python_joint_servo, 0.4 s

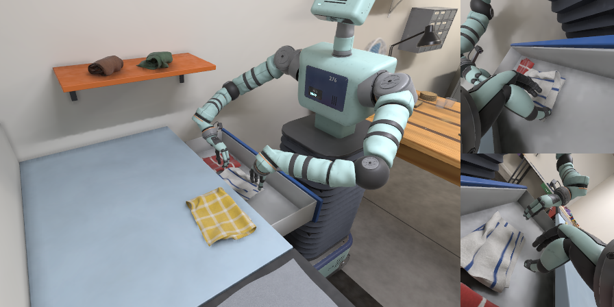R joints 39 49 -38 93 119 -73 -45, 462 -150 778, 0 21 -98, 0 98 21, 30, tips 12 18 104, 18 61 105, 4 60 105. L joints 63 38 -71 95 107 -62 -32, 405 9 757, 0 0 -100, 30 96 0, 34, tips 12 -16 104, 18 -63 105, 3 -63 105. Torso joints 209. Base. Camera 977 623 1414, -49 -69 -53, -83 56 3
right.servo_j([0.680, 0.860, -0.661, 1.623, 2.082, -1.266, -0.783])
right.gripper.move(0.030)
right.move_thumb(0.012, 0.018, 0.104)
right.move_index(0.018, 0.061, 0.105)
right.move_middle(0.004, 0.060, 0.105)
left.servo_j([1.102, 0.664, -1.244, 1.665, 1.866, -1.085, -0.558])
left.gripper.move(0.034)
left.move_thumb(0.012, -0.016, 0.104)
left.move_index(0.018, -0.063, 0.105)
left.move_middle(0.003, -0.063, 0.105)
torso.move(0.209)
base.move(0.000, 0.000, 0.000)

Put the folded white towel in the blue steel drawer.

right.move_index(0.017, 0.061, 0.105)
left.servo_j([1.118, 0.431, -1.242, 1.309, 2.015, -1.227, -0.877])
left.gripper.move(0.038)
left.move_thumb(0.012, -0.015, 0.104)
left.move_index(0.018, -0.065, 0.105)
left.move_middle(0.003, -0.065, 0.105)
